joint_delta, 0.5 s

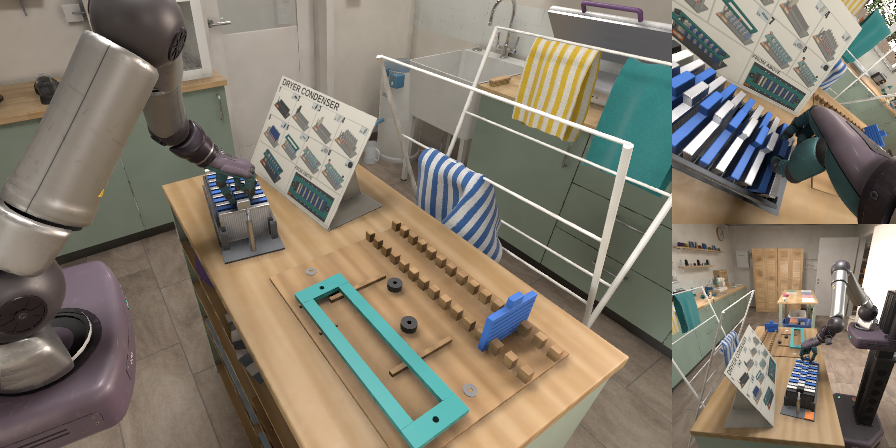R joints -22 43 45 105 -86 59 117, 420 361 110, 2 -2 -100, 100 -4 2, 14, tips 17 27 124, 16 66 125, 7 45 62, -10 43 56, -22 42 51. Torso joints 792. Base. Camera 257 -480 639, 35 72 -59, 90 -44 0

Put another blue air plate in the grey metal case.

R500499500501500500501486t500499500i500499500m500500500r500500500l501500500 B500500500
